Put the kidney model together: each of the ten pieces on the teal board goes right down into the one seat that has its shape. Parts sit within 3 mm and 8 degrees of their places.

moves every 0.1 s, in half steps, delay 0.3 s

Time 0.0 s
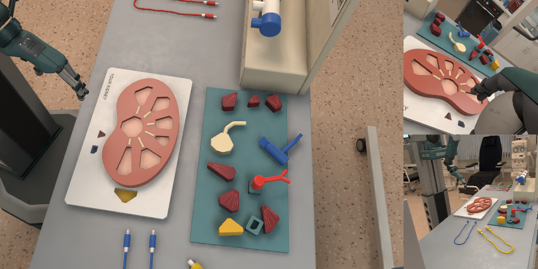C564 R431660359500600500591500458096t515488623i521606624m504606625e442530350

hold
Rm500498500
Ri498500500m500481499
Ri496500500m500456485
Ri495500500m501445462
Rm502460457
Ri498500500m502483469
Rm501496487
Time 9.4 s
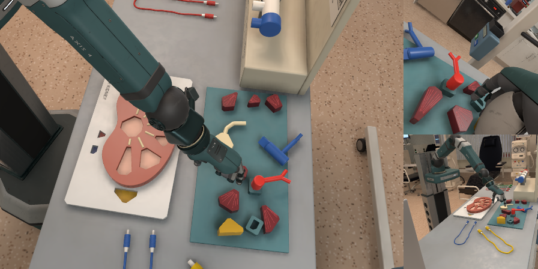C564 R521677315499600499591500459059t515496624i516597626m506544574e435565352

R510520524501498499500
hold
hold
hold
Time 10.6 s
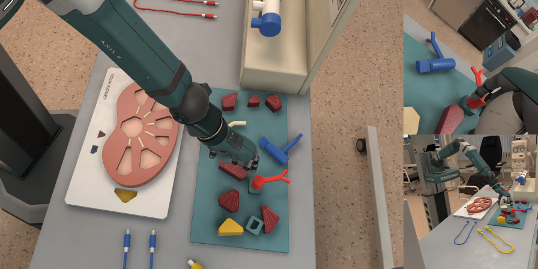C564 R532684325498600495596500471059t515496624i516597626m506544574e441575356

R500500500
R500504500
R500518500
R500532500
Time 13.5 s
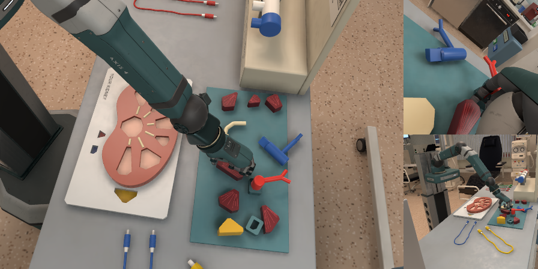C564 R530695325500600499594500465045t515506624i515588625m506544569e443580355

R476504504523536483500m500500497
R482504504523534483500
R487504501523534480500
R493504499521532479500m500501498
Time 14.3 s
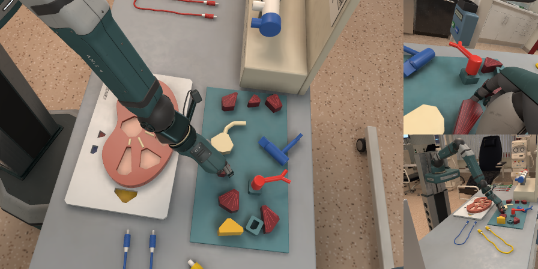C564 R522695329529592525565500424045t515506624i515588625m506544564e440575354

R500502500
hold
hold
R500500500t500504500i501496500
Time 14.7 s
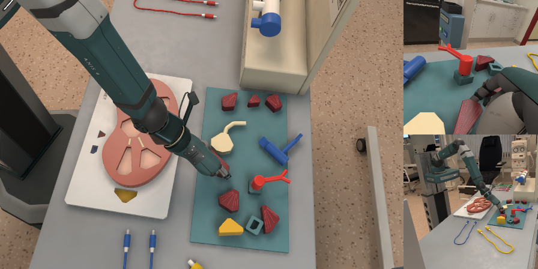C564 R522695328539588527557500418046t515506624i515588625m506545562e440575354

Rt499500500i500499500
R500498500t500498500i500502500
R500496500t500496500i500504500
R500490500t500492500i500508500m500499503
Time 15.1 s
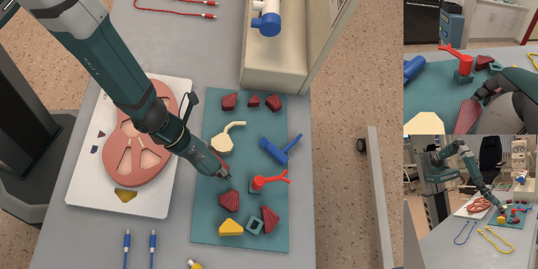C564 R522695328539588527558500418046t515506624i515588625m506545562e440575354

R501482501499498501500i500506500m500499506
R503464500493492504500t500496500m500500507
R504452499484482507500m500500506
R506464497472468514500m500500505
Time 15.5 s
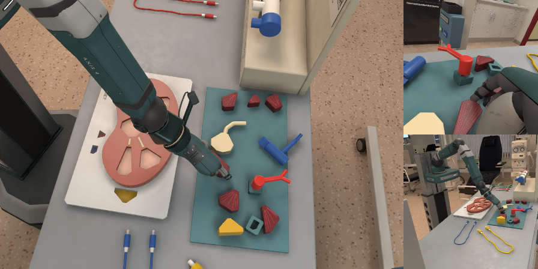C564 R522694328539588527558500418053t515501624i515593625m506545563e440575354

R508484497462454521500m500499504
R511496497456448524500
R511498497456446524500
R510500499456446524500m500500501
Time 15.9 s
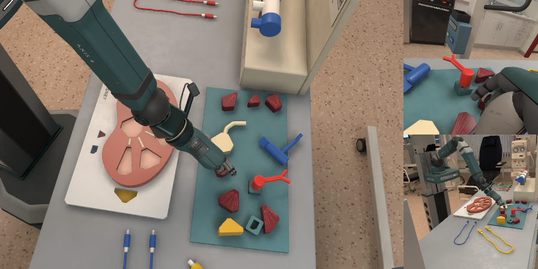C564 R522687328531593521568494427058t515497624i515597625m506544571e438569355

R510500499456444521500
R508500500458446520500
R506500500460450520500
R504500499469458517500
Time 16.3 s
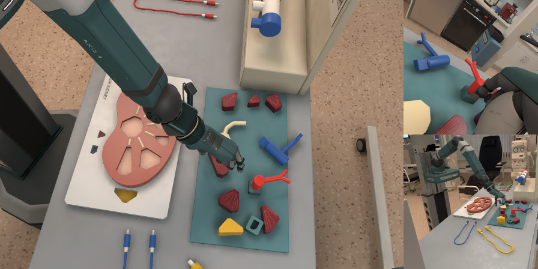C564 R524687326510599498591490460058t515497624i515597625m506543574e438570356

R504502499476468513500
R501502499486482506500
R500500500
hold
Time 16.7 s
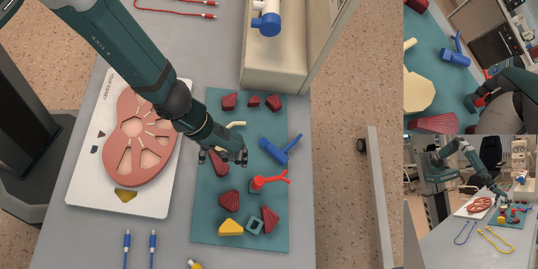C564 R525687325502596473600497497058t515497624i515597625m506543574e439571357

R500500500500500500500
R500500500
R500502500
R500518500
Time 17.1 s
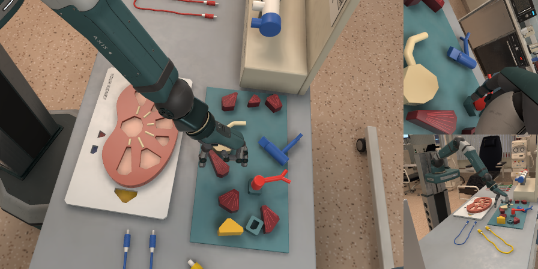C564 R525687325502594467600500505058t515497624i515597625m506543574e440571357

R500536500
R500540500
R500532500
R500518500
hold
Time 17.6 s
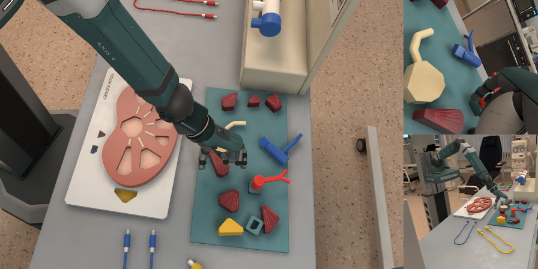C564 R525692325502595467600500505058t515497624i515597625m506543574e441574357

hold
hold
Rt500506500i500494500
hold
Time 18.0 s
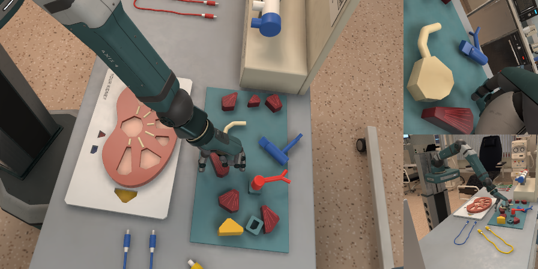C564 R525695325502594467600500505058t515497624i515597625m506543574e442577356

Rt500505500i500495500
Rt500505500i500495500
Rt500505500i500494500
Rt500505500i500495500
Rt500505500i500494500
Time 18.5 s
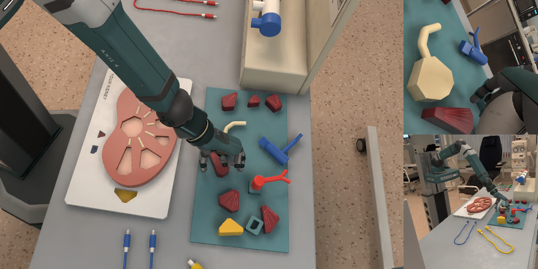C564 R525695325502594467600500505049t515503624i515591625m506543574e442577356

Rt500504500i500495500
Rt500504500i500495500
Rt500504500i500495500
Rt500504500i500495500
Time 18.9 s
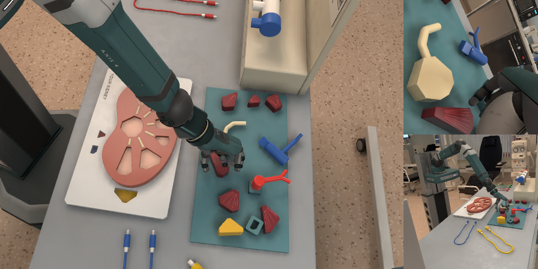C564 R525695325502594467600500505039t515509624i515583625m506543574e442577356

Rt500504500i500495500
Rt500504500i500495500
Rt500504500i500495500
Rt500504500i500495500
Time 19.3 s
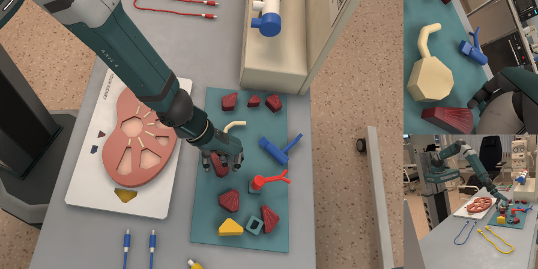C564 R525695325502594467600500505031t515513624i515577625m506543574e442577356

Rt500504500i500495500
Rt500504500i500495500
Rt500504500i500495500
Rt500504500i500495500
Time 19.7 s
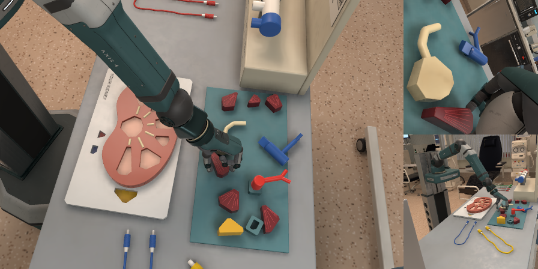C564 R525695325502594467600500505024t515518624i515571625m506543574e442577356

Rt500502500i500498500
Rt500505499i501495498m500500498
Rm500500497
R499500496504506501500t500508499i500492499m500500497
R496500490511514500500i500493499m500500497
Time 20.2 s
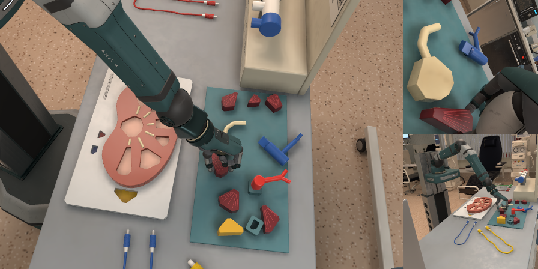C564 R525695325502594467600500505020t515521625i515568626m506543574e442577356

R493500482517524500500m500500497
R491500477521530499500i501492498m500500497
R491500475523534497500m500500497
R491502475524536496500m500500497
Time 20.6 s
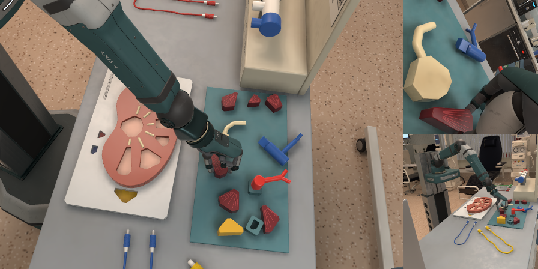C564 R525695324500596472600500499018t515522625i515567626m506543570e442577356

R493502479523536494500t501508498m500500497
R494502486523536491500m500501498
R496502493523534491500t501509498i502492498m500501498
R499500496521534490500
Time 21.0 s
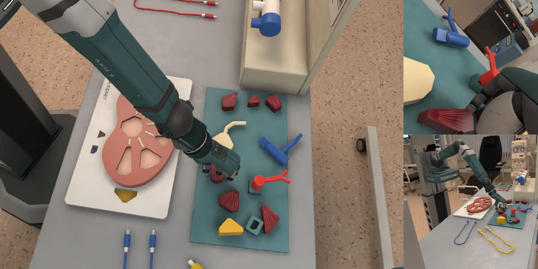C564 R523695319497599489597500474018t515522625i515566625m506543566e441577353

R499500496518530490500m500501498
R499502496516526490500i501492498
R497502497511518494500
R497502500506508497500
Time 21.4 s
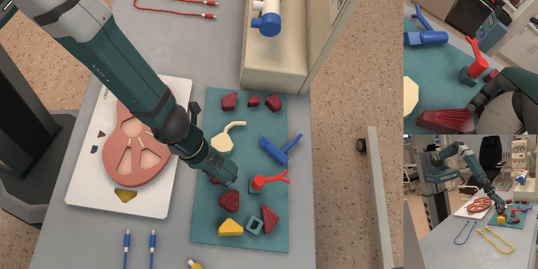C564 R522695318504600506586500450018t515522624i516566625m506545564e440577351

R496486501
R493458501
R473440501499498501500
R442444504497498503500
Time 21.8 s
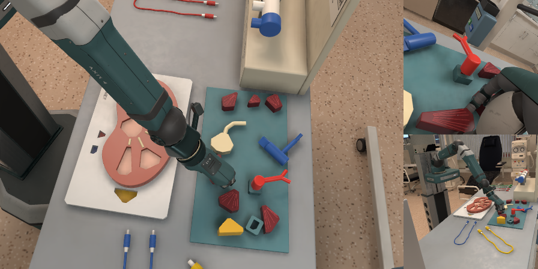C564 R522695318508599511582500443019t515522624i516566625m506545563e440577351

R418462506494498503500
R404480506493496504500
R398494506494496506500
R397500507494498506500
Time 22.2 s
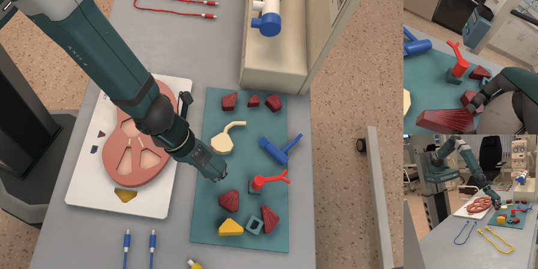C564 R512684319507599509582499443019t515522624i516566625m506545563e433563352

R397502507494498506500
R395502506494498506500
R400500505494498506500
R405500504494500506500
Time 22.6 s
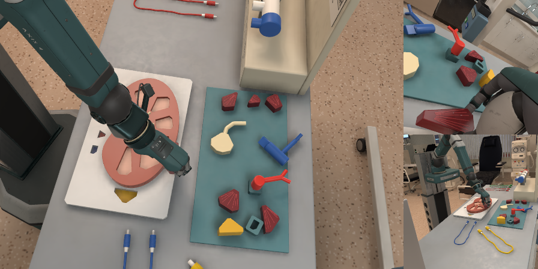C564 R493683320504600505583499445019t515522624i516566625m506545563e427556352

R418500506496500504500
R435500503496500504500
R456500502499500504500
hold
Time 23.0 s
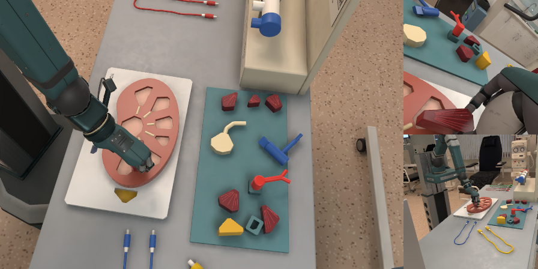C564 R473683321501600500584499445019t515522624i516566625m506545563e420549351

hold
hold
R500514497501502499500
R501526496500504497500
